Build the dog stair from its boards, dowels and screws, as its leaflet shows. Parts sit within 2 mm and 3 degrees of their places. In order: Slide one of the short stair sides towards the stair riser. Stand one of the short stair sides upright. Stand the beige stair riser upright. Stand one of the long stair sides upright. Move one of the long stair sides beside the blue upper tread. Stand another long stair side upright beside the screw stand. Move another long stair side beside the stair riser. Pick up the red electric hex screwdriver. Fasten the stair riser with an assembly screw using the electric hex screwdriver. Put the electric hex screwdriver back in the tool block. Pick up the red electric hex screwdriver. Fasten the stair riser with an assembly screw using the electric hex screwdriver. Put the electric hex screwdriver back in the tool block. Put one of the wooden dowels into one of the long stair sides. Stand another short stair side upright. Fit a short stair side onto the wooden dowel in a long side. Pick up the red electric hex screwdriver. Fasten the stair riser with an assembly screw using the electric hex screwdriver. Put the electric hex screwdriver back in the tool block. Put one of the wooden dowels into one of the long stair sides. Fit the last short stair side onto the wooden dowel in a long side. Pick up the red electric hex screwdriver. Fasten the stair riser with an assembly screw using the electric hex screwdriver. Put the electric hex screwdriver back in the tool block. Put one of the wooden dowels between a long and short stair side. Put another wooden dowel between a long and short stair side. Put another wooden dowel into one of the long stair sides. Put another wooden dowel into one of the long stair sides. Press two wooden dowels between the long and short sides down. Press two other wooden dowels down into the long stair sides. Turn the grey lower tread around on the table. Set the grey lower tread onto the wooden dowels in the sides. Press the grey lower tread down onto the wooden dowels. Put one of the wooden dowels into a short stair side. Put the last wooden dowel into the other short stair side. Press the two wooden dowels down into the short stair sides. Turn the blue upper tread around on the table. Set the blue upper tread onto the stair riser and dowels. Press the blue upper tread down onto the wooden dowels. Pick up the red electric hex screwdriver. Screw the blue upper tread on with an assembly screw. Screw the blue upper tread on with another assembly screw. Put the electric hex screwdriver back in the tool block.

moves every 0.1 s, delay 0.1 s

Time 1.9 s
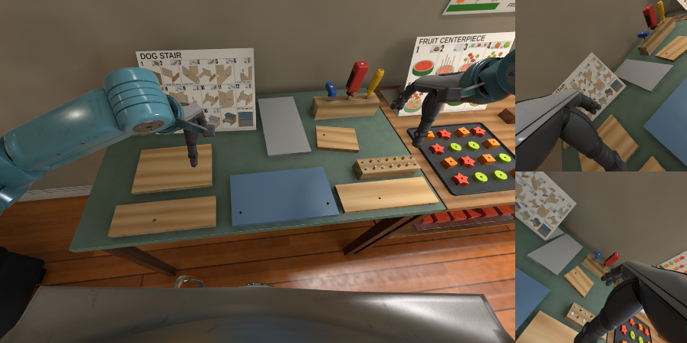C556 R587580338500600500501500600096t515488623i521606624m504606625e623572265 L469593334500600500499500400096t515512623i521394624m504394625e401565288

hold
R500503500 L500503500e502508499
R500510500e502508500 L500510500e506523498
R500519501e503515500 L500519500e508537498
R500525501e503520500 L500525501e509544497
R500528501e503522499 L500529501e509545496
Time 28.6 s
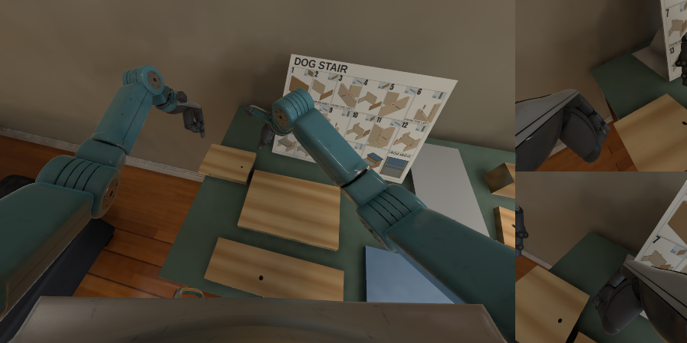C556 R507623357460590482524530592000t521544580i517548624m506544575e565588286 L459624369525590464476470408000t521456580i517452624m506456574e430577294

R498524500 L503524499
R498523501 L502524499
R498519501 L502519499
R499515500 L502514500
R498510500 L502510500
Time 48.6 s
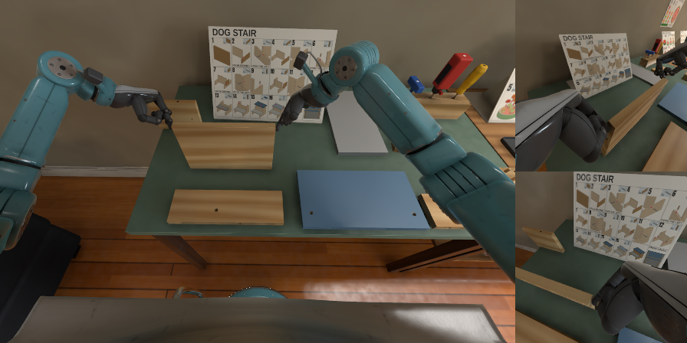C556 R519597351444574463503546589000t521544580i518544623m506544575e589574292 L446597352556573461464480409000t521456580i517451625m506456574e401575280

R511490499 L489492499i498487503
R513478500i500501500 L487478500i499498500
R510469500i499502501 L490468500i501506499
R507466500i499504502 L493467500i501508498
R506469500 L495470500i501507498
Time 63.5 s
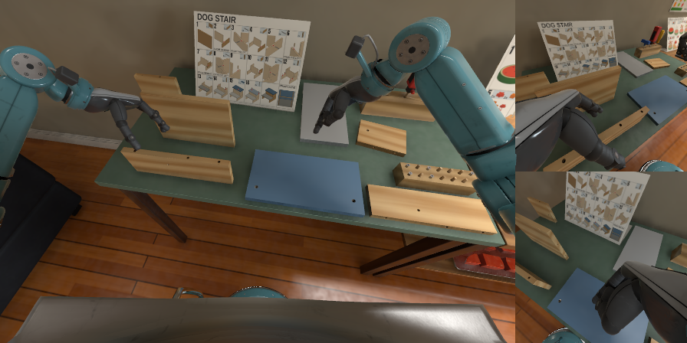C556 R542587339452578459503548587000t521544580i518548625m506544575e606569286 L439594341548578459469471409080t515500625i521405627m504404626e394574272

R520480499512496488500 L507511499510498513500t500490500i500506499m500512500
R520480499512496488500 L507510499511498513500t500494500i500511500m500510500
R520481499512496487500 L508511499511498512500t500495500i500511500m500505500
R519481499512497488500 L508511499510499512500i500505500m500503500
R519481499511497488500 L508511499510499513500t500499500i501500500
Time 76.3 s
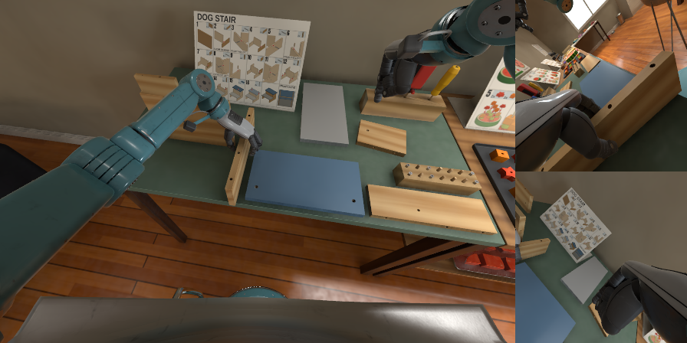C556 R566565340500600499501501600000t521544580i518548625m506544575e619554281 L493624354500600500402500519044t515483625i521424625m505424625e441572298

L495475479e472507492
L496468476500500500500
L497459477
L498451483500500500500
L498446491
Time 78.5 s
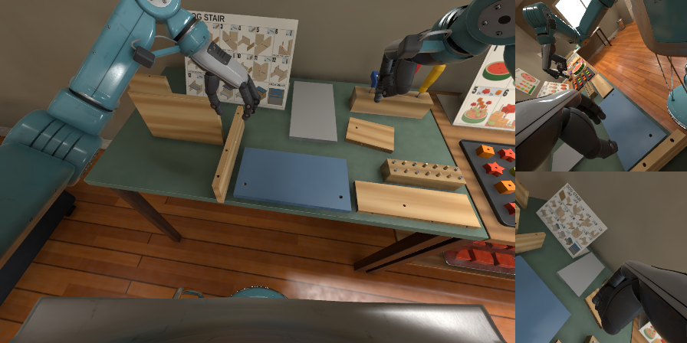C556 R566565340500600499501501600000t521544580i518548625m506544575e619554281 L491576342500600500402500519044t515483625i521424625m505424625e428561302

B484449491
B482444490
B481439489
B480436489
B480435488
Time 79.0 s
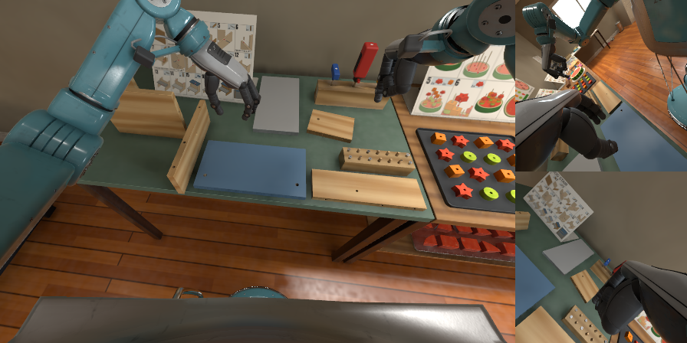C556 R566565340500600499501501600000t521544580i518548625m506544575e620554281 L491577342500600500402500519044t515483625i521424625m505424625e428561302

B479434488
B479434488
B479435488
B480437489
B481440489
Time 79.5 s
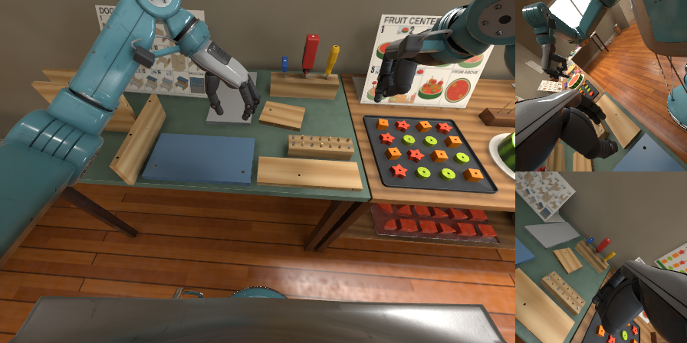C556 R566565340500600500501500600000t521544580i518548625m506544575e619554281 L491576342500600500402500519044t515483625i521424625m505424625e428561302

B483444490
B484450491
B486456492
B488462493
B491469495
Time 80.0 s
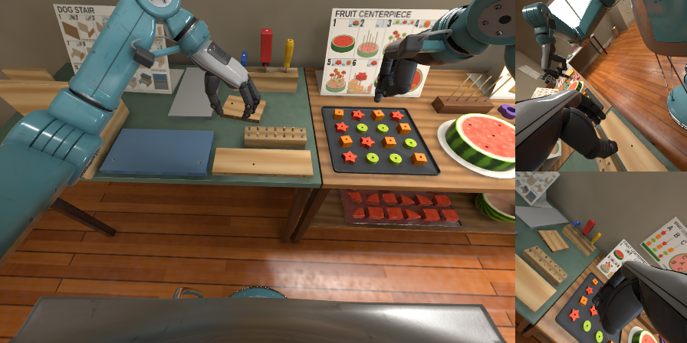C556 R566565340500600500501500600000t521544580i518548625m506544575e621554281 L491576342500600501402500519044t515483625i521424625m505424625e430561301

B493477496
B495485497
B498493499
hold
hold
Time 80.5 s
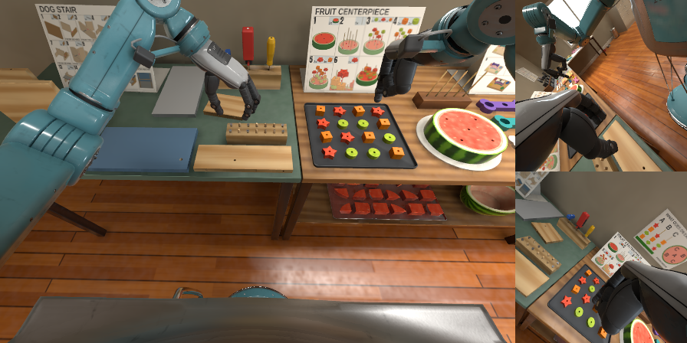C556 R566565340500600500501500600000t521544580i518548625m506544575e619554282 L491576342500600501402500518044t515483625i521424625m505424625e428561302

hold
hold
hold
Lt509495500i501492500m499497501
Lt536478495i502473497m499480503
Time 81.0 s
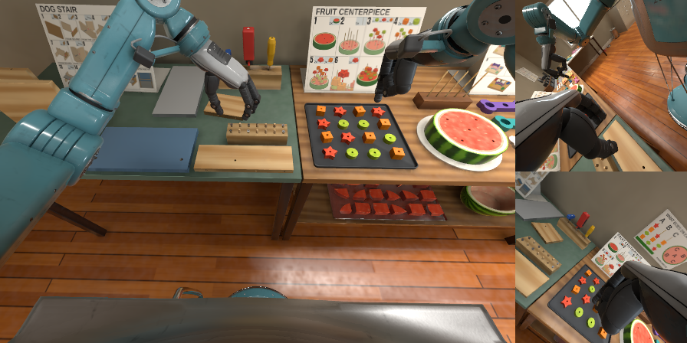C556 R566565340500600500501500600000t521544580i518548625m506544575e619554281 L491576342500600501402500519044t515483625i521424625m505424625e428561302

Lt552457481i504448484m499455498
Lt543440464i504449478m500439484
Lt508434455i504465479m501451480
Lt489453466i502486489
Lt488478484i501492492m501489491
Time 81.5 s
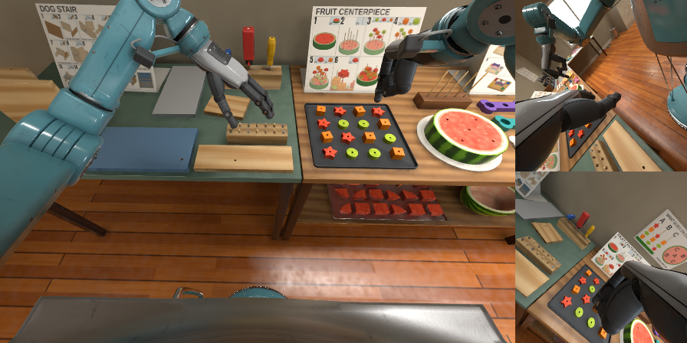C556 R566565340500600500501500600000t521544580i518548625m506544575e619554281 L491576342500600500402500518043t573421592i525366606m504362615e428561302

Lt492495498i498502503m500497497
Lt497509507i492529521m499532516
Lt491524512i491564528m500583509
Lt481538510i494576519m501596475
Lt469545498i498558504m502567454
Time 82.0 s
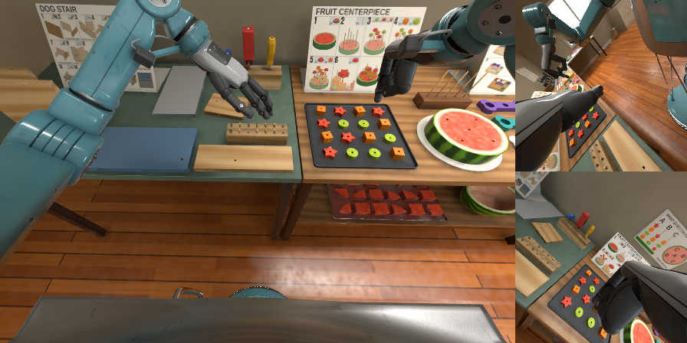C556 R566565340500600500501500600000t521544580i518548625m506544575e619554281 L491576342500600500402500519003t555408584i519389622m504390625e428561302

Lt474534495
Lt484520494i500508498m501505486
Lt493506496i500504499m501502493
Lt497502498i500504499m500500495
R497507501501500502500 L493507501500495498500t498502499i500504499
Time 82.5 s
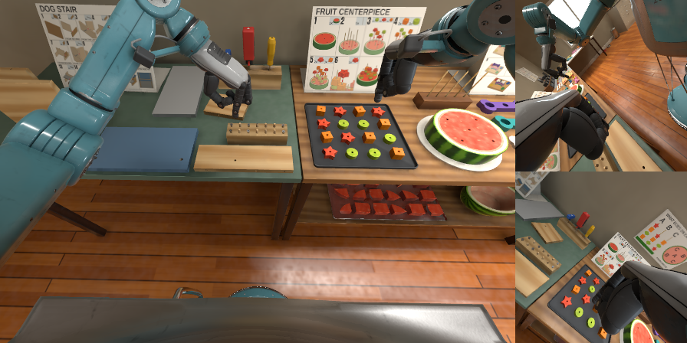C556 R566565340500600500501500600000t521544580i518548625m506544575e619554281 L491576342500600500402500519000t524454582i517448626m506457579e428561302

R493515501502499504500 L485516502500488496500t498502499m500499498
R490522502503499506500 L480521503500484494500
R489525502503499508500 L479522503500483493500
R488529503504499509500 L478523503500483493500
R487531503504499509500 L478523503500483493500
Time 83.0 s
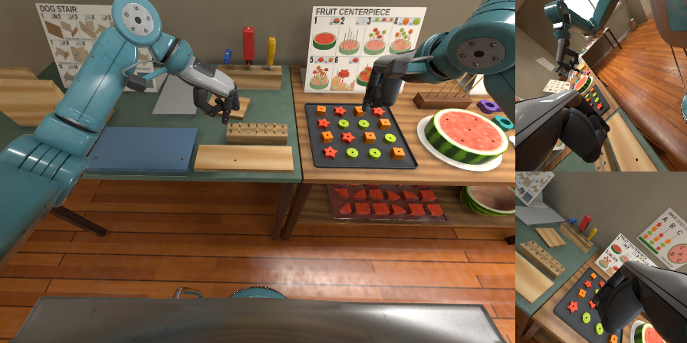C556 R562575341490599503500497600000t521544580i518548625m506544575e621561276 L483585343509600502400509495000t521456580i517452625m506456574e416572292

R485532503505499510500 L478523503500483493500
R485533503505499510500 L478524503500483493500
R486535503505499510500 L479524503500483494500
R485535504505499510500 L479523503500484494500
R485535504505499510500 L478523503500483493500
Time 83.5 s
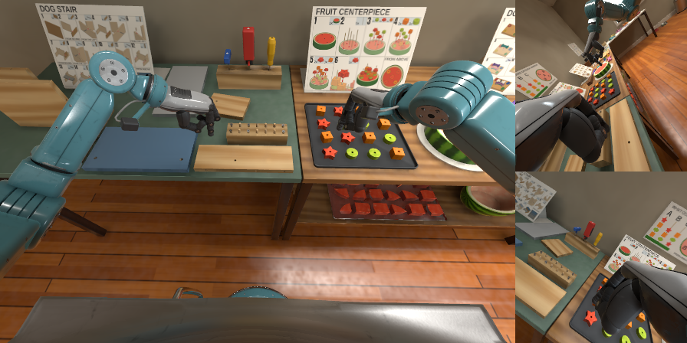C556 R554590343475596510499489599000t521544580i518548625m506544575e621570269 L473596345519598505407519468000t521456580i517452625m506456574e407580281

R485534503504499510500 L478523502500483493500
R485535503504499510500 L478524502500483494500
R485534503505498510500 L479523503500483494500
R486532503505499510500 L479523503500483493500
R488529503504499509500 L479523502500483493500
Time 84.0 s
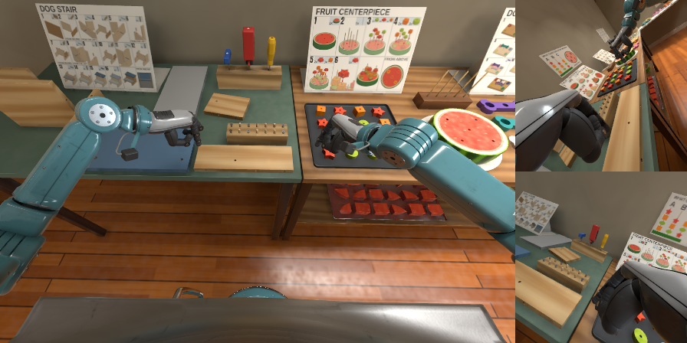C556 R546608345458589517500481598000t521544580i518548625m506544575e618581262 L462608346527595512424529442000t521456580i517452625m506456574e401587266

R489526503504499507500e492513492 L479524502500483494500
R490523502503499506500 L479524502500483494500
R492520502503500506500 L481522502500484494500
R493517502502500505500 L483519502500486495500
R496511501502500503500 L489512501500491497500
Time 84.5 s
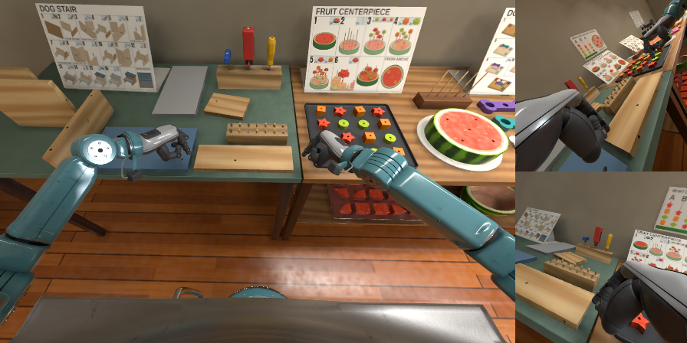C556 R540621346446582521501475597000t521544580i518548625m506544575e613588257 L451620348534592521448537423000t521456580i517452625m506456574e400593252

hold
hold
L500500500500500500500
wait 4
L501499501
hold
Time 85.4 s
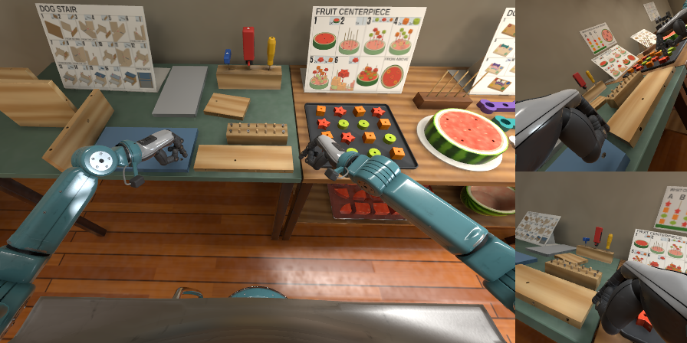C556 R539623347444580522502474597000t521544580i518548625m506544575e612590256 L449623348535591524456538419000t521456580i517452625m506456574e400594249

hold
hold
R498510501 L501511500
R497521501 L502521500
R497526500499500500500 L502526500
